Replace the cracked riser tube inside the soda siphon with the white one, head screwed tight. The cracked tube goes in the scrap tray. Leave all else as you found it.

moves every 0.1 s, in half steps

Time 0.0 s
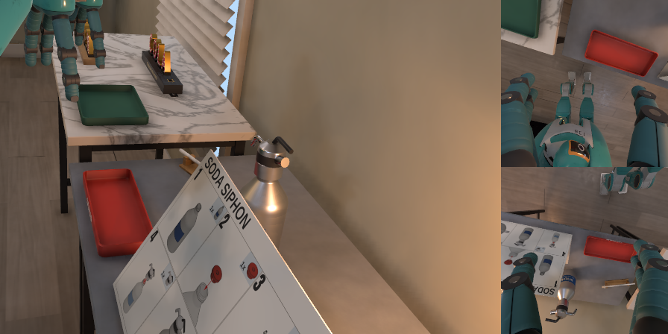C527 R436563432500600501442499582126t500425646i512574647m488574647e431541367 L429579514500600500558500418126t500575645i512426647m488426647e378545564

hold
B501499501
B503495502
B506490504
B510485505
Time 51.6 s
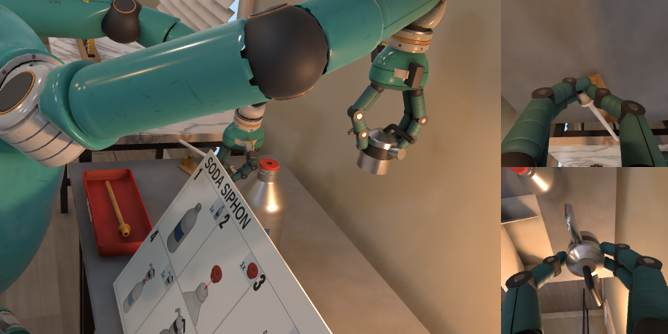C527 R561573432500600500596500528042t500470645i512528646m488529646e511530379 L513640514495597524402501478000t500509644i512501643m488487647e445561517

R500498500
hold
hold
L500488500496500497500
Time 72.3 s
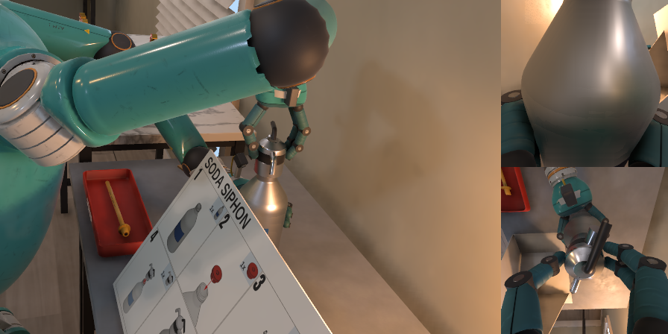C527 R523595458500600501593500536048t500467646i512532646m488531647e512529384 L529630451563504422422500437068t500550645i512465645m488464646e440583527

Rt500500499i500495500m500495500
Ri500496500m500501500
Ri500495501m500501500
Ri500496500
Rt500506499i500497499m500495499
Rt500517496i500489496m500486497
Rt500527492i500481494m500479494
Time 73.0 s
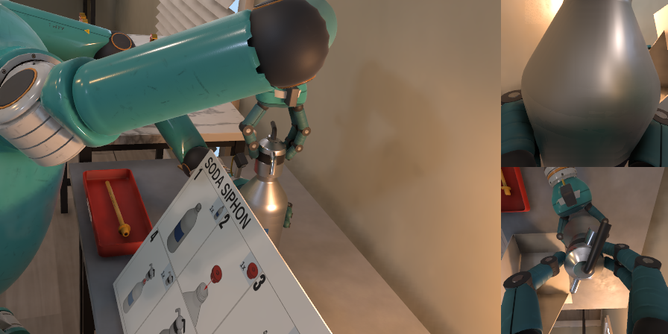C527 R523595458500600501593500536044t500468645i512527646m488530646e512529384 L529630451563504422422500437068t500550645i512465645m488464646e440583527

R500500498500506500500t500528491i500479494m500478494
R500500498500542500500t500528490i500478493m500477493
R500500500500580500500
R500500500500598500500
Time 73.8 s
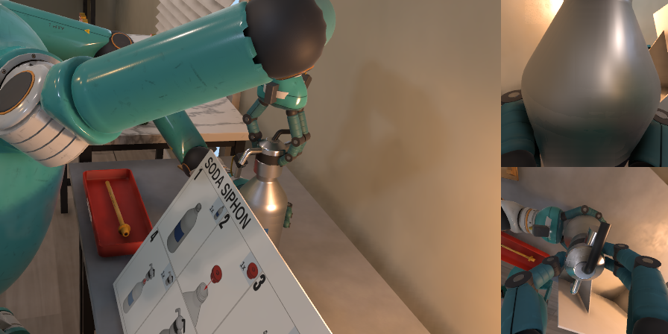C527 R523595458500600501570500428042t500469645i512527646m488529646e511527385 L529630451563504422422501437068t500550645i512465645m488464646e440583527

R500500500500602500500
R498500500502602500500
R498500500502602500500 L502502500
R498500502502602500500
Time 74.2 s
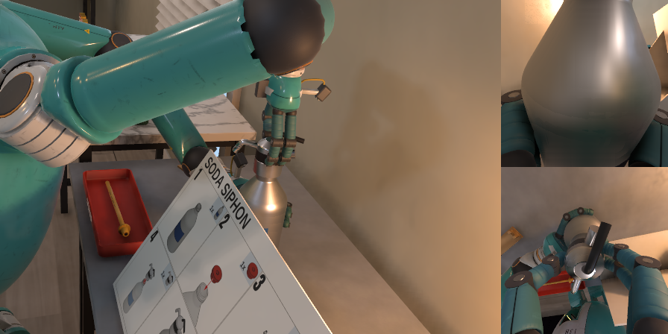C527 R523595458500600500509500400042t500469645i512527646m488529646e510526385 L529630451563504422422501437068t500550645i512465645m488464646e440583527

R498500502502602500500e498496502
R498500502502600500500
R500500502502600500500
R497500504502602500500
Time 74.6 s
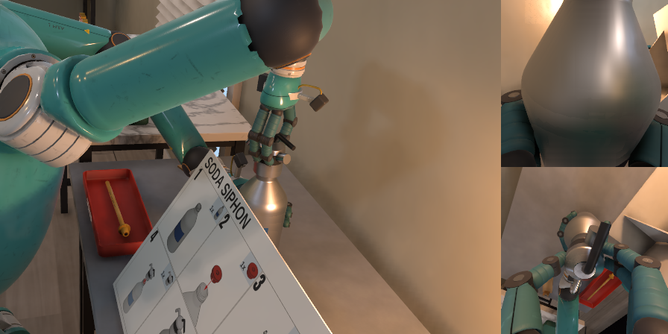C527 R523596458500600500438500422042t500469645i512527646m488529646e509524385 L529630451563504422422500437068t500550645i512465645m488464646e439583527

R497500504502602500500
R500500502502602498500e495494503
R500500502500602498500
R500500502502600500500
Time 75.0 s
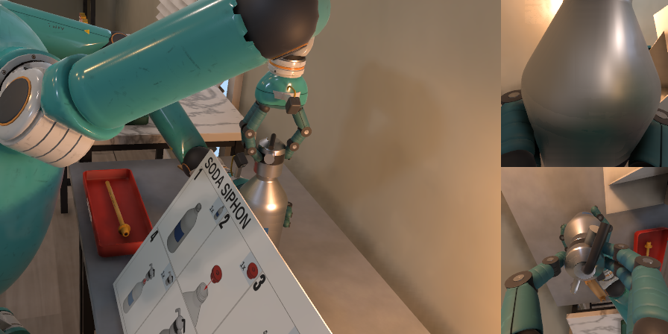C527 R523596457500600500401500488042t500469645i512527646m488529646e508522386 L529630451563504422422500437068t500550645i512465645m488464646e440583527

R499500504502600498500
R501500504500602498500e493488505
R502500502500602498500t500521494i500484496m500483496
R502500502502602498500t500507499i500494499m500494499
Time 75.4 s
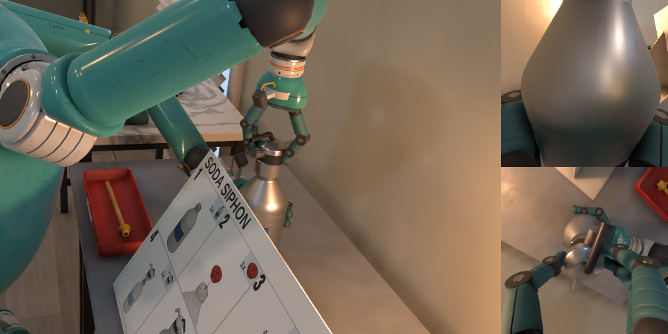C527 R523596458500600500420500560042t500469645i512527646m488529646e506519387 L529630451563504422422500437068t500550645i512465645m488464646e440583527

R502500502502594498500t500499500i500501500m500501500
R502500502500558500500t500498500i500502500m500502500
R502500502500522500500t500498500i500503500m500503500
Rt500497500i500504500m500504500
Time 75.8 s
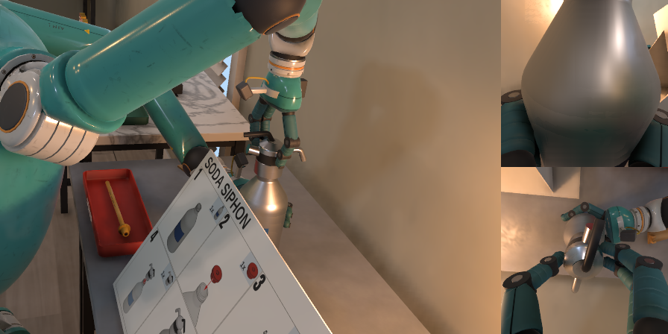C527 R523596458500600501455499589048t500465645i512529646m488531646e504517388 L529630451563504422422500437068t500550645i512465645m488464646e440583527

R502498500500498500500t500492500i500512500m500508500
R500484500500490500500t500491500i500510500
R500468500500482500500t500496500
R500448500500474500500m500503500
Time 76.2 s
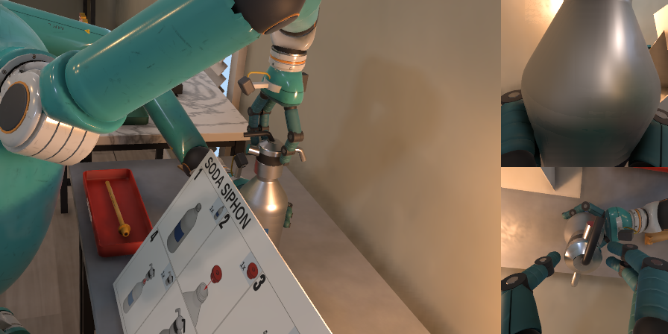C527 R523592458500600501449499586064t500458645i512539646m488538646e504516388 L529630451563504422422500437068t500550645i512465645m488464646e440583527

R500438500500470500500e497500490
R500446500500474500500
R500460498498472500500 Li500521496
R500478500498444500500
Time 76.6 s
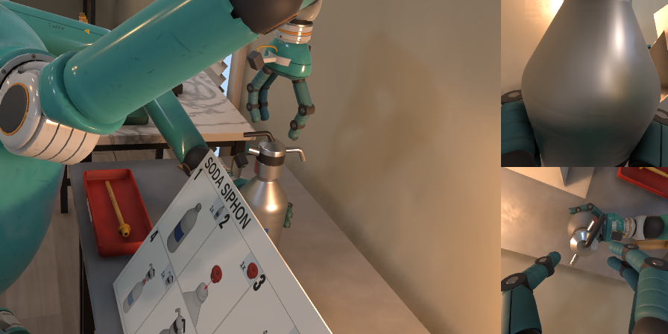C527 R523581458500600501431499572064t500458645i512540646m488540646e503516386 L529630451563504422422500437068t500550645i512465645m488464646e440583527

R500494500500412500500
R500500500500396500500
R500500500498392500500
R500500500498392500500e512516500
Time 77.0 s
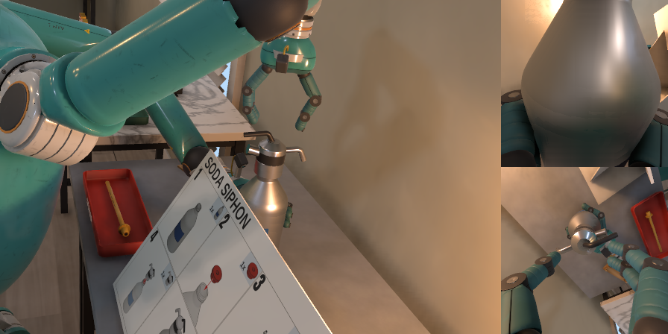C527 R523580458500600501400500507064t500458645i512540646m488540646e505518385 L529630451563504422422500437068t500550645i512465645m488464646e440583527

R500502500500394500500
R502502500500394500500
R500500500498392500500
R500500500498394500500
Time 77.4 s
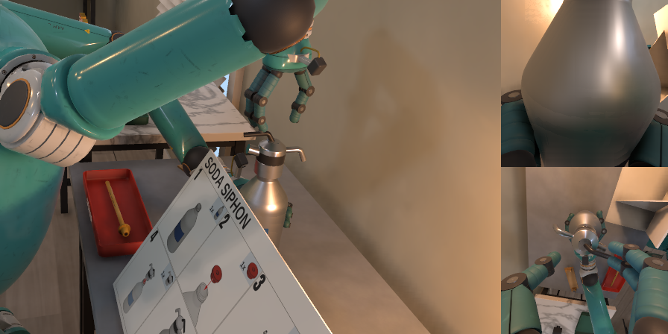C527 R523580458500600501426500432064t500458645i512540646m488540646e506521385 L529630451563504422422500437068t500550645i512465645m488464646e440583527

R500500500500394500500
R500500500500392500500e508512497
R500500500500392500500
R500500500500394500500
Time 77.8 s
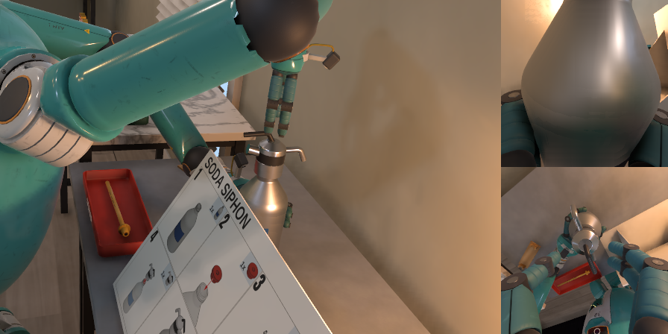C527 R523580458500600501498501400064t500458645i512540646m488540646e508523384 L529630451563504422422500437068t500550645i512465645m488464646e440583527

R500500500498394500500
R500500500498392500500
R500500500500392500500e508512499
R500502500500394500500
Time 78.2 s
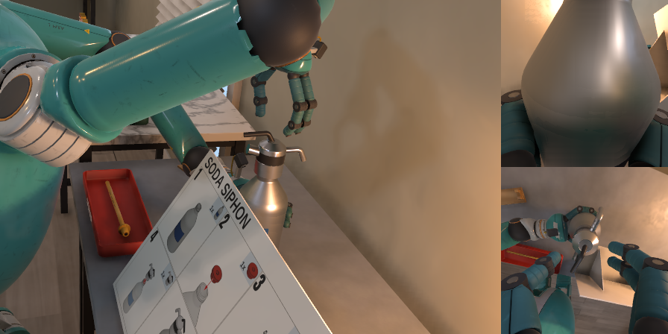C527 R523580458500600501572500430064t500458645i512540646m488540646e509524384 L529630451563504422422500437068t500550645i512465645m488464646e440582527

R500502500498394500500
R500500500498394500500
R502500500500392500500
R502500500500392502500e506512499
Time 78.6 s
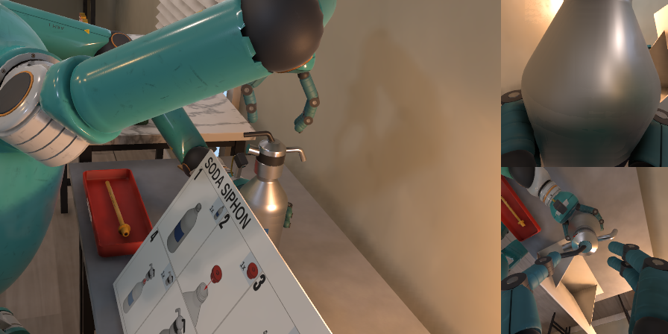C527 R523580458500600501600499504064t500458645i512540646m488540646e510525384 L529630451563504422422500437068t500550645i512465645m488464646e440583527

R500500500498394502500
R500500500500394500500
R500498500500400500500
R500500498500438500500
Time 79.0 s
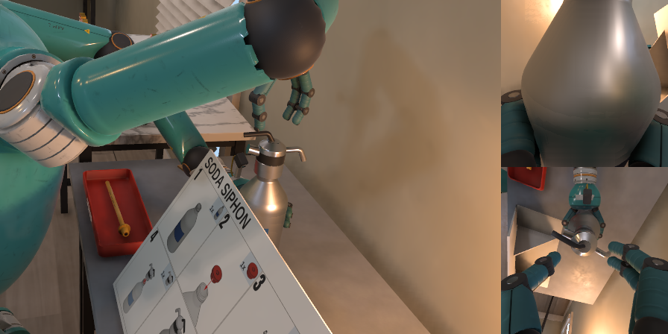C527 R523580458500600501567499574064t500458645i512540646m488540646e510527384 L529630451563504422422500437068t500550645i512465645m488464646e440583527

R500500500500478500500
hold
hold
R500516500500496500500
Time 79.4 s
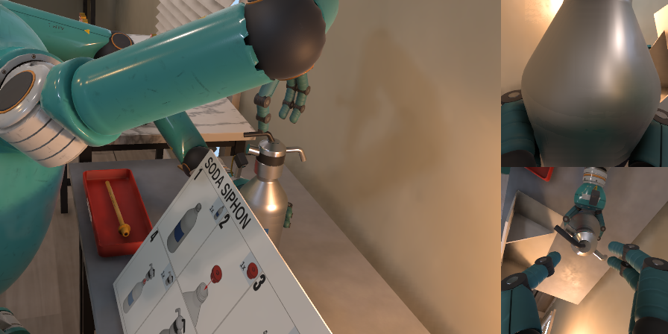C527 R523580458500600501560499580064t500458645i512540646m488540646e510527384 L529630451563504422422500437068t500550645i512465645m488464646e440583527

R500532500500492500500
R500552500498488500500
R500566500498486500500
R500558500
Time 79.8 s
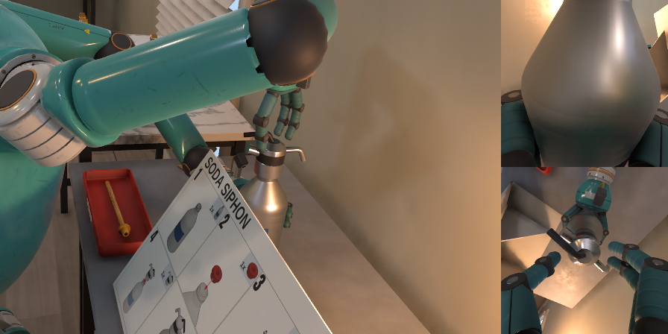C527 R522590458500600500552500585064t500458645i512540646m488540646e512529385 L529630451563504422422500437068t500550645i512465645m488464646e440583527

R500540498500500500500t500503500i500497500m500497500
R500520500500522500500t500505500i500496500m500496500e504508499
R500506500502540500500t500503500i500498500m500497500
R500500500502530500500t500506500i500496500m500496500
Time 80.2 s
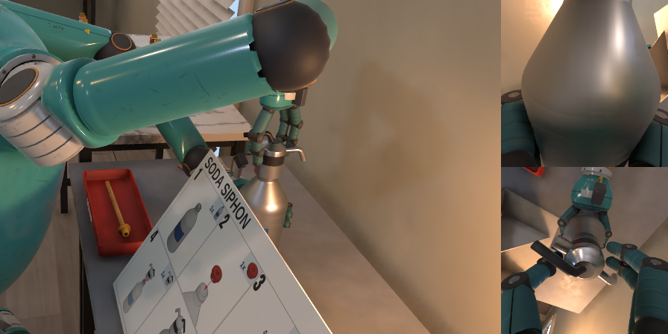C527 R523596458500600500564500577058t500462645i512537646m488537646e512530384 L529630451563504422422500437068t500550645i512465645m488464646e440583527

R500500500500512500500t500500501i500500501m500500501
Rt500499500i500500501m500501500
Rt500504500i500496500m500496500
Rm500495500
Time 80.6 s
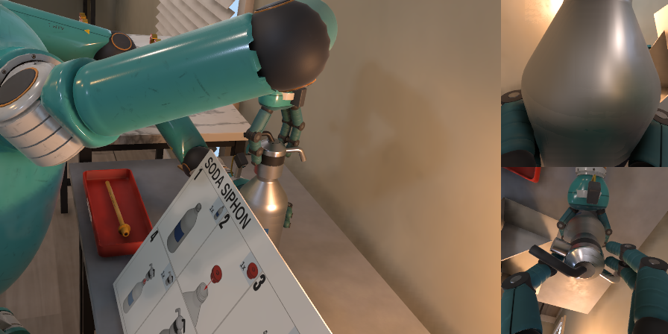C527 R522596458500600500568500573056t500463646i512536647m488536647e512530385 L529630451563504422422500437068t500550645i512465645m488464646e440583527

Rt500505500i500494500m500495500
Rt500501500i500495500m500495500
Rt500499500i500495500m500495500
Ri500494500m500495500
Rt500507499i500496499m500496499
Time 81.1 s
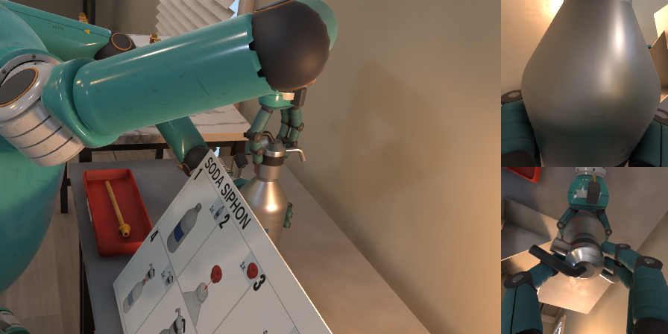C527 R523596458500600500568500573046t500466646i512529647m488529647e512530385 L529630451563504422422500437068t500550645i512465645m488464646e440583527

R500500498t500519495i500489497m500489497
Rt500529490i500482494m500482494
Rt500530489i500479493m500479493
R500498500500508500500i500478493m500478493
R500498500500544500500
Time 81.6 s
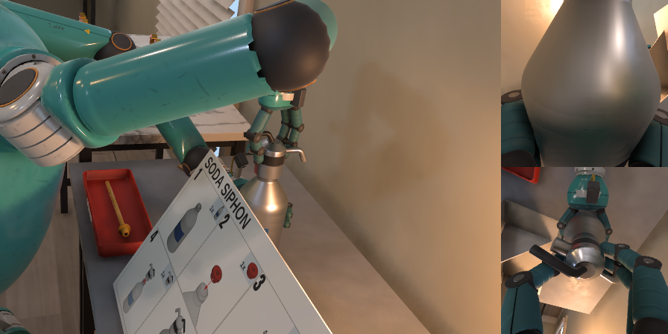C527 R522596458500600500573500568043t500469645i512528646m488529646e512530384 L529630451563504422422500437068t500550645i512465645m488464646e440583527

R500498500500584498500
R500498500500602498500
R500498500500604500500e500498500
R500498500502604500500
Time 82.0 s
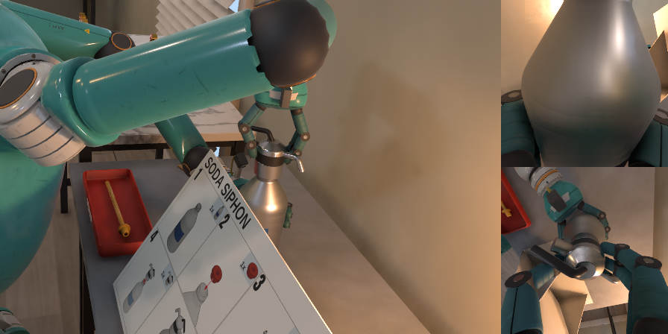C527 R523596458500600500600500500043t500469645i512528646m488529646e512529385 L529630451563504422422501437068t500550645i512465645m488464646e440582527

R500498500502606498500
R498498500500606500500
R498498500500604500500
R500498500500604500500e498498500
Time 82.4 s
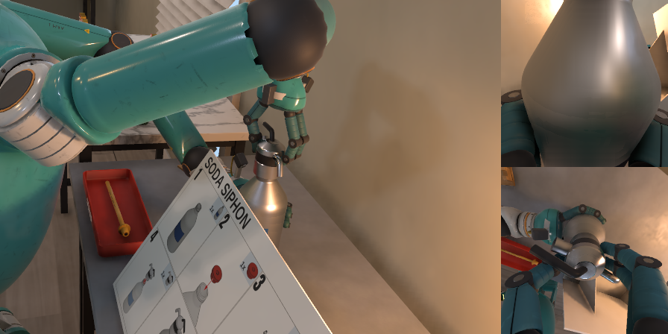C527 R523596458500600500570500429043t500469645i512528646m488529646e511527385 L529630451563504422422501437068t500550645i512465645m488464646e440582527

R500498500502604498500
R498498500502606498500
R498498500500606500500
R498498502500604500500
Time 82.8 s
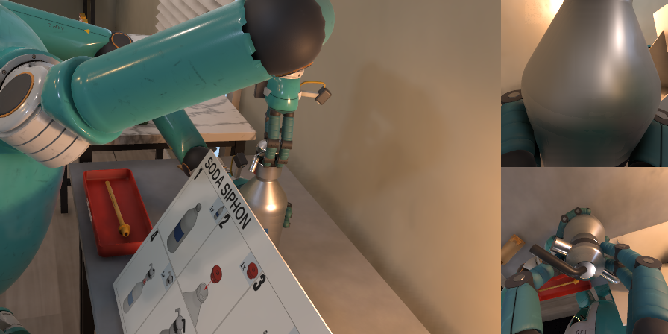C527 R523596458500600500498500400043t500469645i512528646m488529646e510526385 L529630451563504422422501437068t500550645i512465645m488464646e440583527

R498498502502604498500e498496502
R498498502502606498500
R498500500502606500500
R498498502502604500500
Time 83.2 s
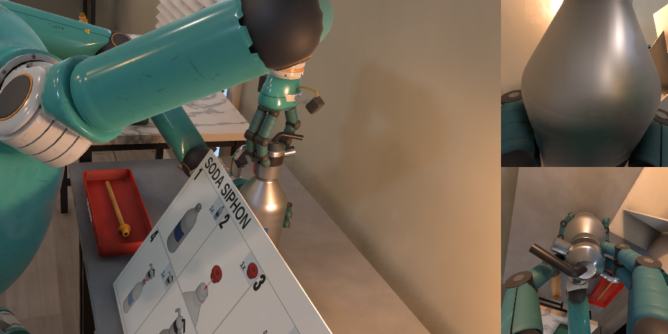C527 R523596458500600500421500438043t500469645i512528646m488529646e509524386 L529630451563504422422501437068t500550645i512465645m488464646e440583527

R498498502500600500500e497494504
R500498502500580500500
R500498502502556498500
R500498502502546498500
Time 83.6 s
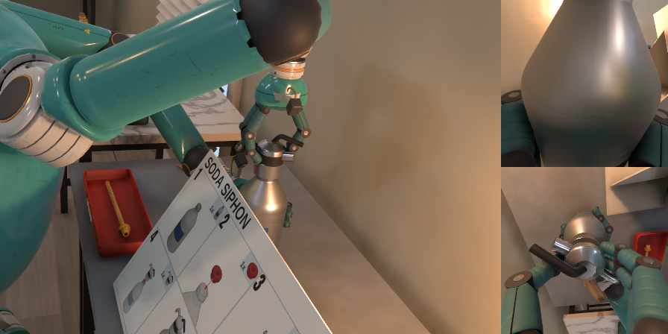C527 R523596457500600500401500483043t500469645i512528646m488529646e509523386 L529630451563504422422500437068t500550645i512465645m488464646e440583527

R500498502500544500500
R499498504500544500500
R500498502500544498500
R500498502502544498500
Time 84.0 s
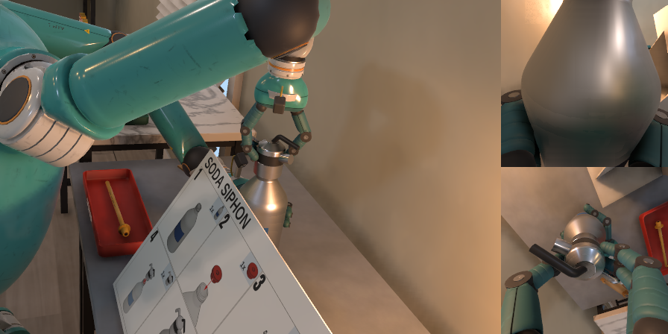C527 R523596458500600500401500512043t500469645i512528646m488529646e508522387 L529630451563504422422500437068t500550645i512465645m488464646e440583527

R500498502502544498500
R500498502500544500500
R500498502500540500500
R500498502500526498500e500500500
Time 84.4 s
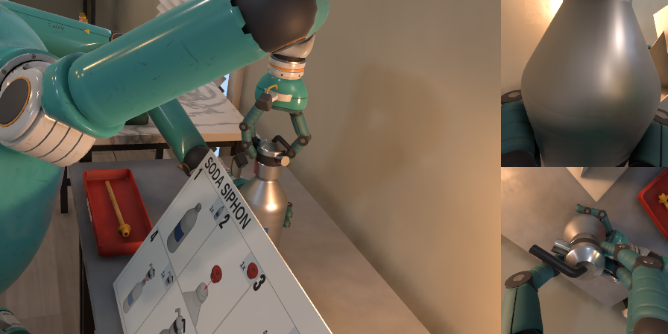C527 R522596458500600500409500541043t500469645i512528646m488529646e507521387 L529630451563504422422500437068t500550645i512465645m488464646e440583527

hold
hold
hold
R502498502500524500500
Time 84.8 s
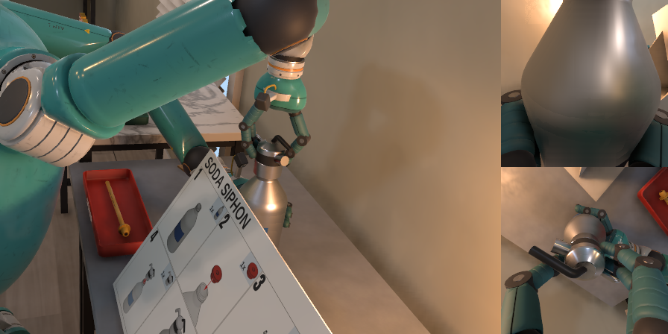C527 R522596458500600500410500544043t500469645i512528646m488529646e507521387 L529630451562504422422500438068t500550645i512465645m488464646e440582527

R502498502500548500500
R502498502500558498500
R502498500500556498500
R504498501500542498500 Lt500476499i500517498m500518497
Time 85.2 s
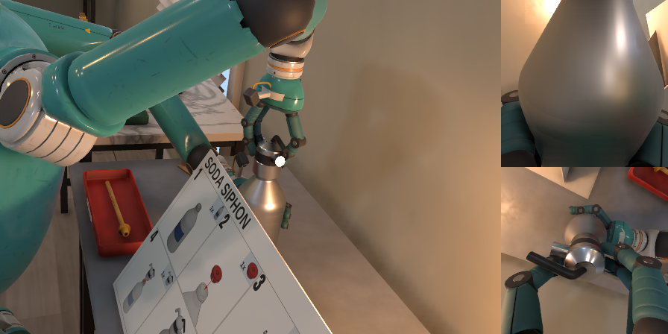C527 R522596458500600500429500570043t500469645i512528646m488530646e506520387 L528630451558505419419500442068t500551644i512466646m488466646e441581525

hold
Li500518498m500520496
Li500521496m500521495
R504498499500514498500t500522494i500484496m500482496 Lt500482500i500516498m500516497
R504498499500500498500t500508499i500494499m500494499 Lt500494501i500505500m500506500
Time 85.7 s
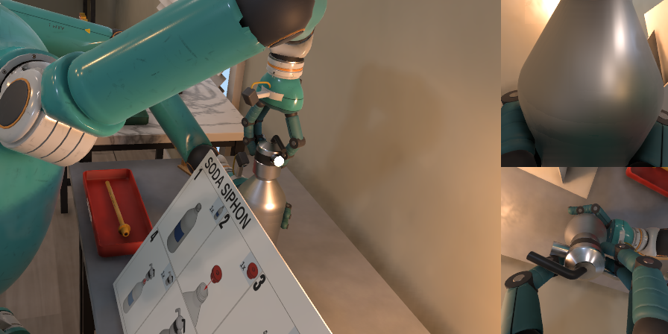C527 R522596458500600500430500571043t500469645i512528646m488530646e506520387 L528630451557505418418500443068t500551644i512466646m488466646e441581525

R504498501500488500500t500499500i500501500m500501500 Lt500501500i500499500m500499500
R504500501498492500500t500498500i500502500m500502500 Lt500501500i500498500m500498500
Rt500497500i500503500m500504500 Lt500502500i500498500m500498500
Rt500496500i500504500m500504500 Lt500502500i500497500m500497500
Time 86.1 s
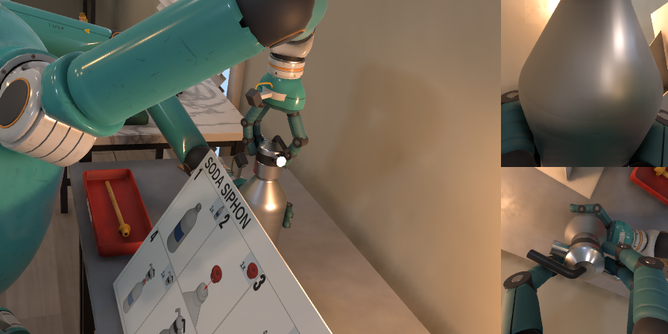C527 R522596458500600500424500565048t500466645i512531646m488532647e506520388 L528630451562504421421500438076t500555644i512462646m488462646e440582527

R500500500500500500500t500489500i500512500m500512500 Lt500510501i500481500m500481500
R500500500500480500500t500488500m500512500e505508495 Lt500519500i500473499m500473499
R500498500500460500500t500496500i500504500m500507500 Lt500522499i500473500m500474500
R500488498500466500500t500493500i500508500m500507500 Lt500509501i500485500m500485500
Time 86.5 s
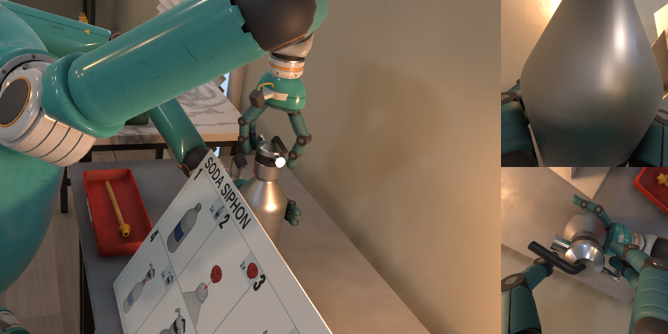C527 R523596458500600500414500550069t500456645i512540646m488543647e507521387 L529630451563504423422500437125t500577644i512434647m488435647e439583527

R500472500500480500500t500490500i500512500m500511500 Li500495500m500495500
R500446500500482500500i500512500m500510500
R498426498500478500500m500506500 L500498502t500498501
R482418487500476500500t500498500 L495496507t500497501
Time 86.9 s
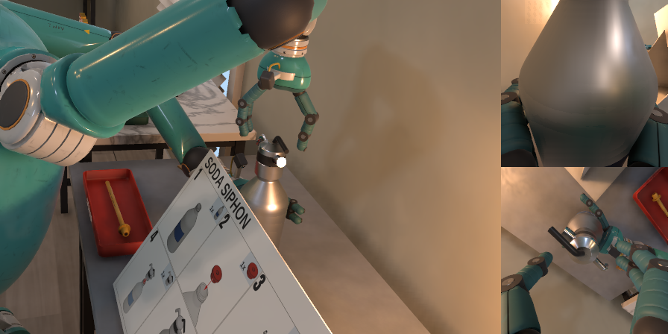C527 R522585458500600501408500539089t500446646i512552647m488552647e506519385 L529630451563504423423500437125t500575645i512433647m488433647e439583527

R461422475498478502500 L485492518t500497501
R446436466498484502500 L471488534
R442454464500490500500e497518459 L461486547t500499500
R454472469 L456484555t500498499
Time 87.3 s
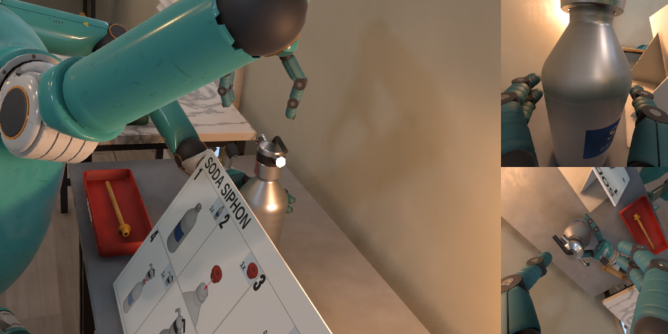C527 R512571451500600501403500526090t500446646i512553647m488553647e504521377 L523628458563504423423500437122t500572646i512433647m488433647e436580536

R472486480 L454484556t500497499
R487494492 L449480562t500497499e462466559
L445478565e458462557
R500500500 L447476565t500499500e457462553
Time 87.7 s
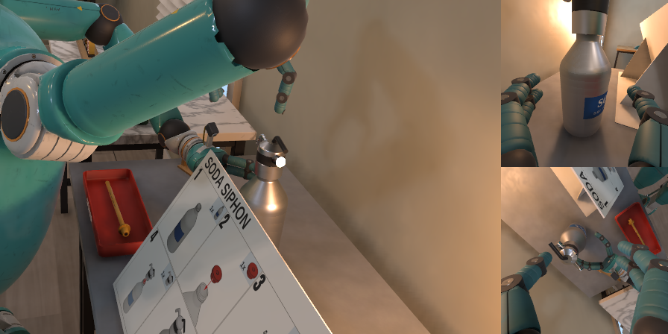C527 R508569448500600500403500526090t500446646i512553647m488553647e503522374 L512623472563504423423500437118t500569645i512433647m488433647e427573550

L452478558e460466545
R500500500500498500500 L466484542e472476530
R500500500 L480492526e481486518
L490496511e493494507
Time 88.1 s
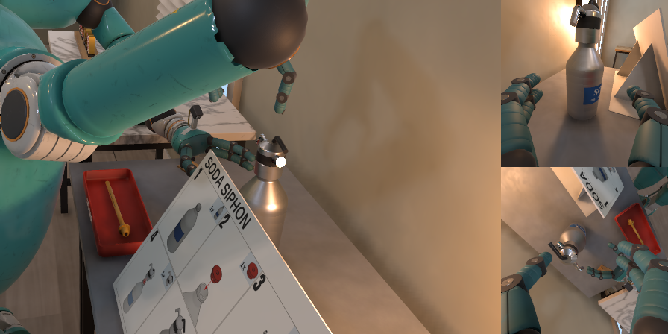C527 R508569448500600500403500525090t500446646i512553647m488553647e504522374 L504620482563504423423500437118t500568645i512433647m488433647e420567557

Le500498500
hold
hold
hold
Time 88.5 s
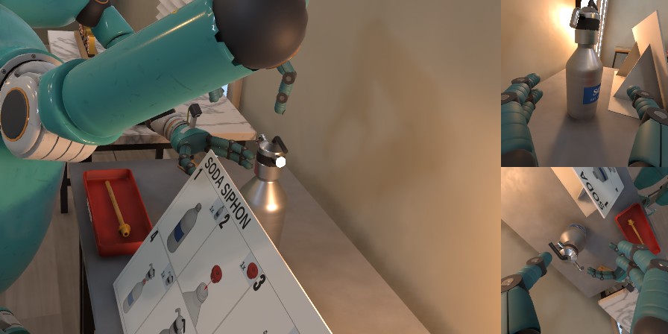C527 R508569448500600500403500525090t500446646i512553647m488553647e504522374 L504620482563504422422500437118t500568645i512433647m488433647e419567557

hold
hold
hold
hold
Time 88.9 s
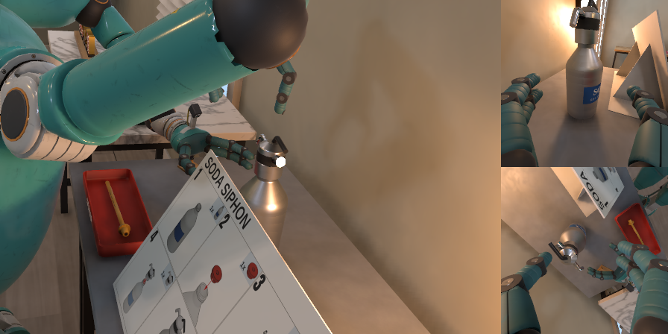C527 R508569448500600500403500525090t500446646i512553647m488553647e504522374 L504620482563504422422500437118t500568645i512433647m488433647e419567557

done
